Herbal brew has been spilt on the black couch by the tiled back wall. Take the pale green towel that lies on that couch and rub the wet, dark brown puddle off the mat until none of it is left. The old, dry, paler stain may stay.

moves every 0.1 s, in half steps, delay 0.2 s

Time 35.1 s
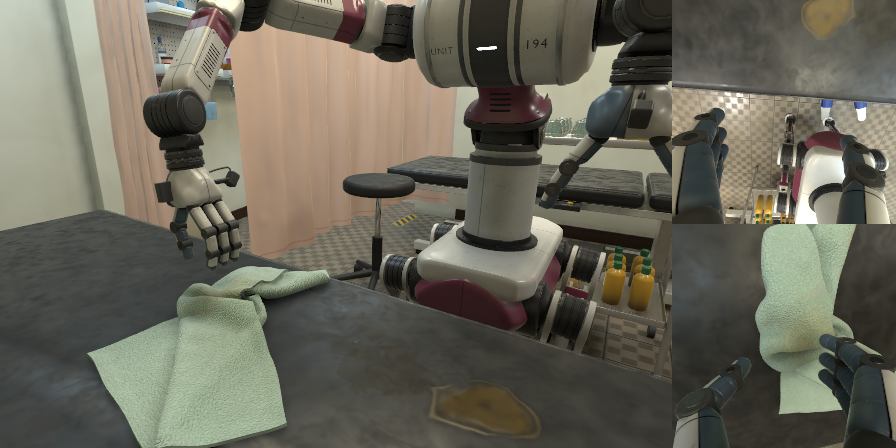C517 R443561410511599491580486442081t500450645i523549647m500549647r477549647e456452470 L589534372500600500419500559126t500576645i523426647m500426647r477426647e649427354

R519414528502500498500
R520430526
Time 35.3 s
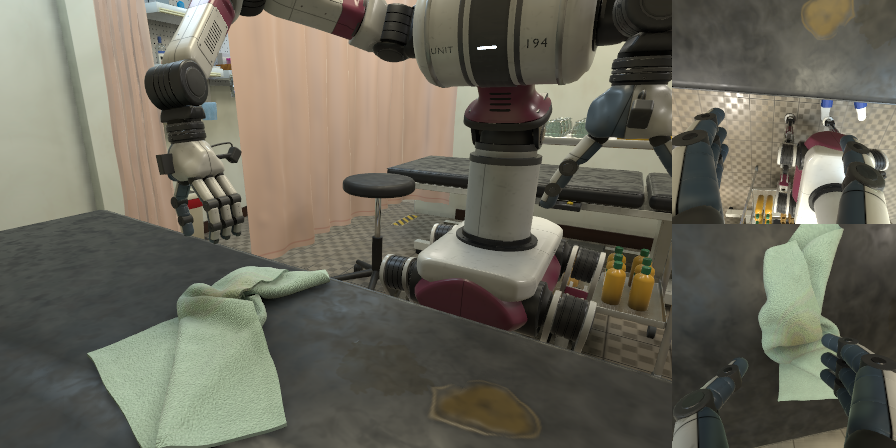C517 R445548413511599491580486442085t500448645i523550647m500551647r477550646e456440478 L589534372500600500419500559126t500576645i523426647m500426647r477426647e649427354

R517446519
R508470512
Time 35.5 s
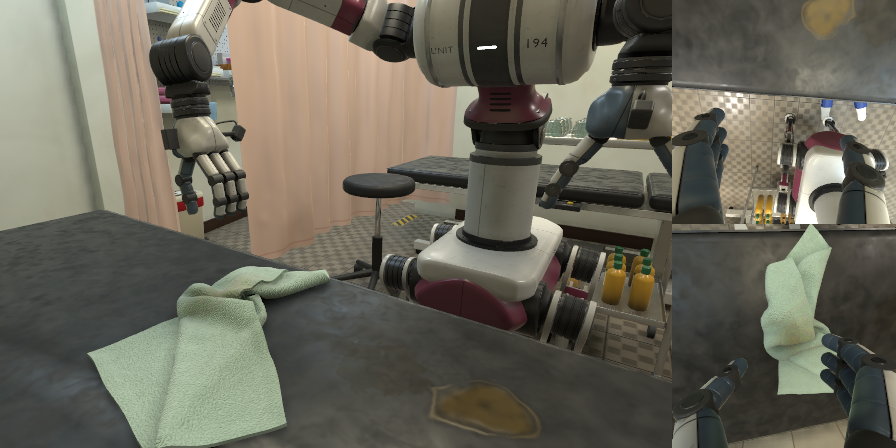C517 R447540416511599491580486442085t500448645i523551647m500551647r477551646e457434482 L589534372500600500419500559126t500576645i523426647m500426647r477426647e649427354

hold
R500500500
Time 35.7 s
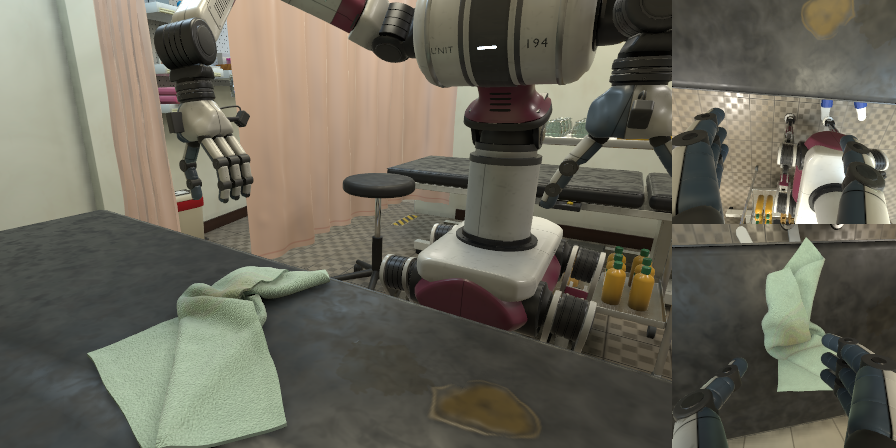C517 R448536418511599492580486442085t500448645i523551647m500551647r477551646e458431484 L589534372500600500419500559126t500576645i523426647m500426647r477426647e649427354

hold
hold
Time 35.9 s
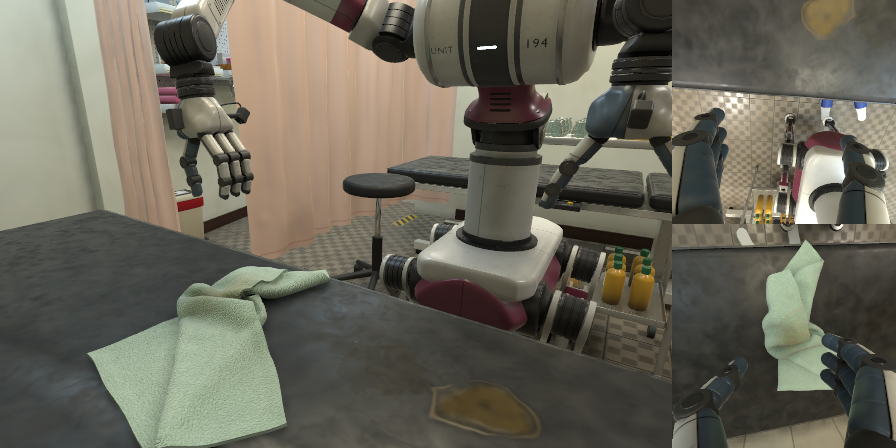C517 R448536418512599492580486442085t500448645i523551647m500551647r477551646e458431484 L589534372500600500419500559126t500576645i523426647m500426647r477426647e649427354

hold
hold
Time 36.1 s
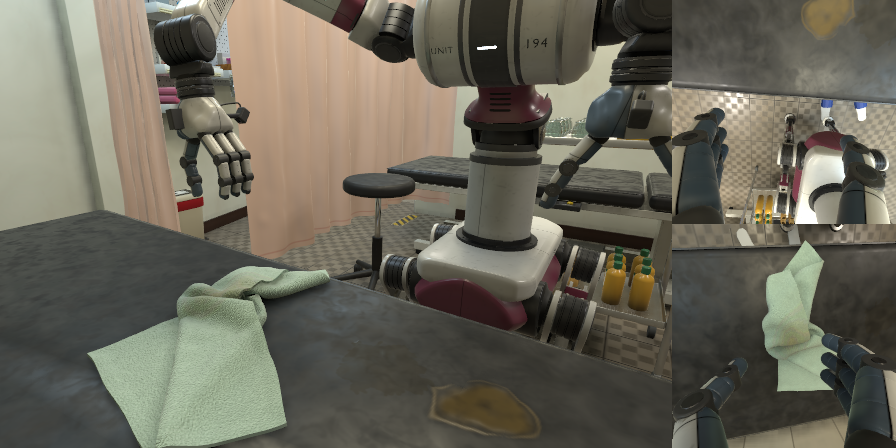C517 R448536418512599492580486442085t500448645i523551647m500551647r477551646e458431484 L589534372500600500419500559126t500576645i523426647m500426647r477426647e649427354

hold
hold
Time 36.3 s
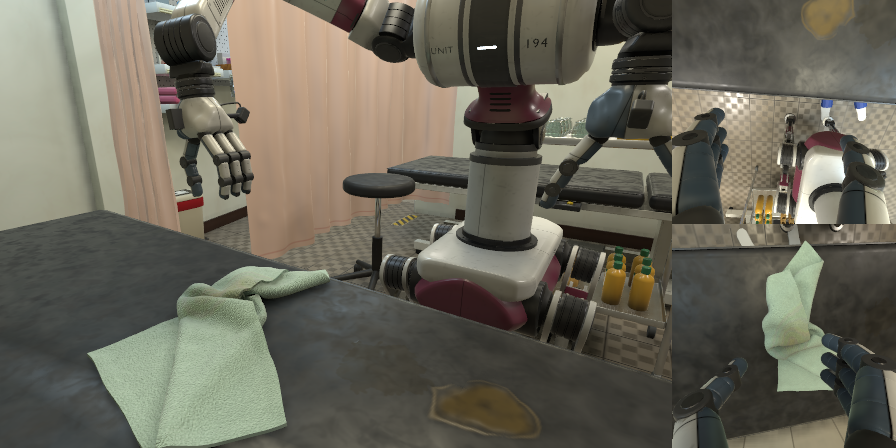C517 R448536418512599492580486442085t500448645i523551647m500551647r477551646e458432484 L589534372500600500419500559126t500576645i523426647m500426647r477426647e649427354

hold
hold
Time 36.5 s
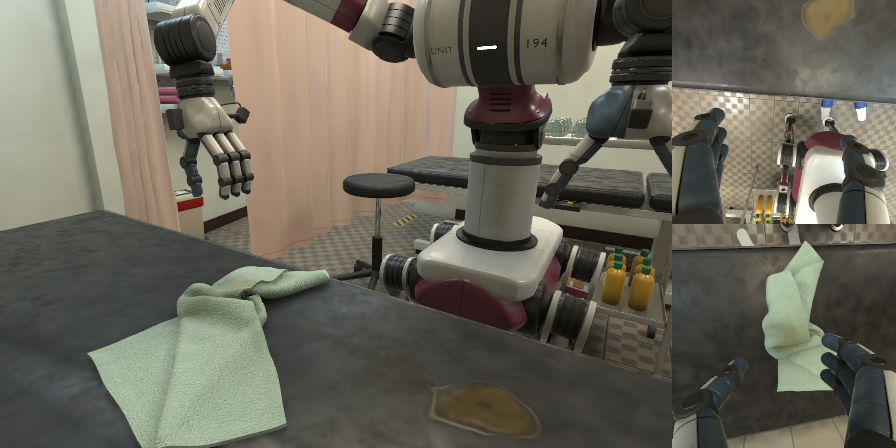C517 R448536418512599492580486442085t500448645i523551647m500551647r477551646e458432484 L589534372500600500419500559126t500576645i523426647m500426647r477426647e649427354

hold
hold
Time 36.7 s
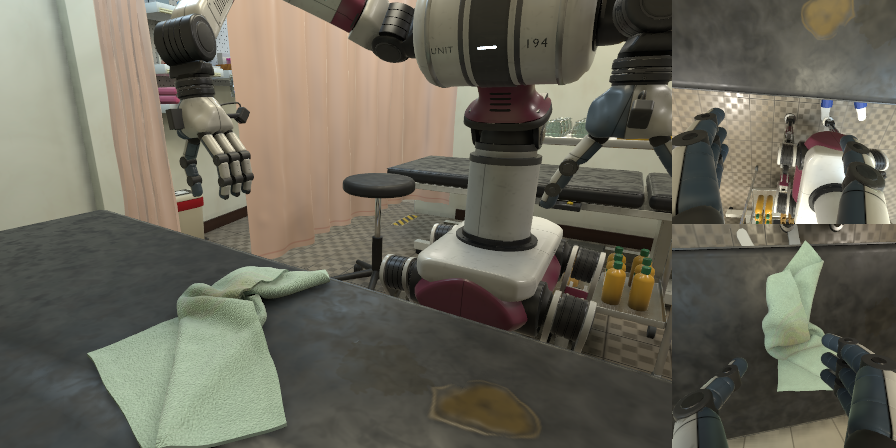C517 R448536418512599492580486442085t500448645i523551647m500551647r477551646e458432484 L589534372500600500419500559126t500576645i523426647m500426647r477426647e649427354

hold
hold
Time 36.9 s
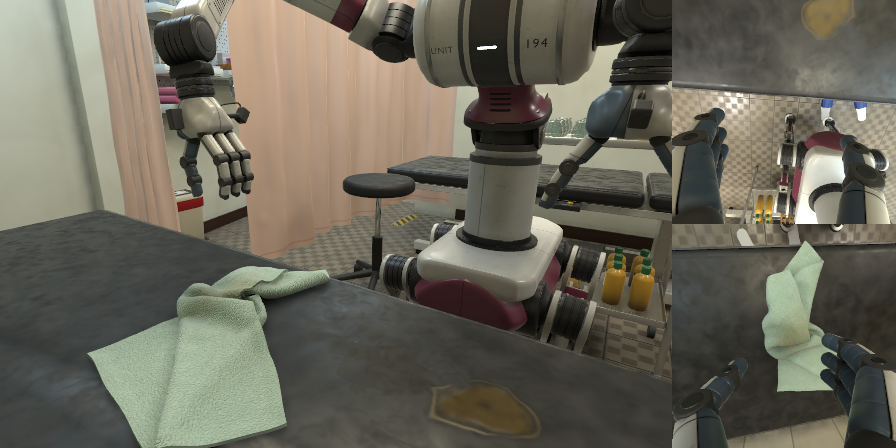C517 R448536418512599492580486442085t500448645i523551647m500551647r477551646e458432484 L589534372500600500419500559126t500576645i523426647m500426647r477426647e649427354

hold
hold
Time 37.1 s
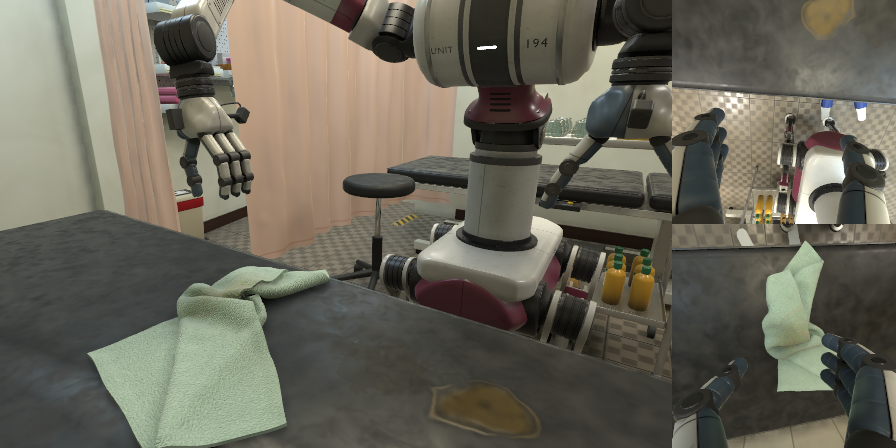C517 R448536418512599492580486442085t500448645i523551647m500551647r477551646e458432484 L589534372500600500419500559126t500576645i523426647m500426647r477426647e649427354

hold
hold
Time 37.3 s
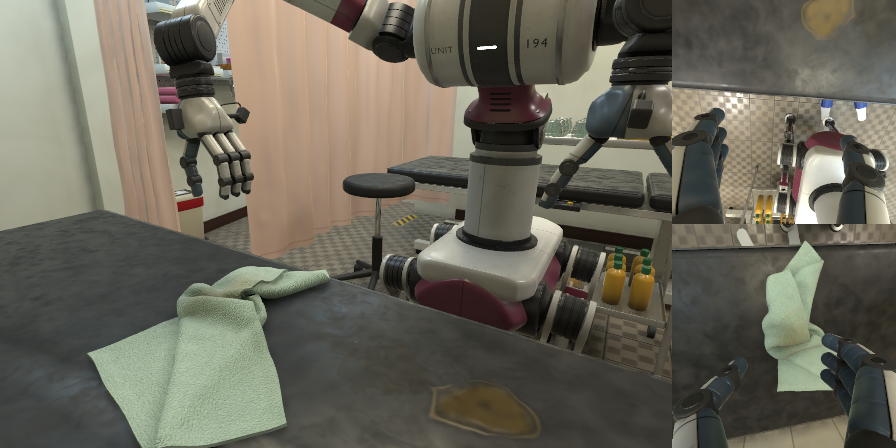C517 R448536418512599492580486442085t500448645i523551647m500551647r477551646e458432484 L589534372500600500419500559126t500576645i523426647m500426647r477426647e649427354

done
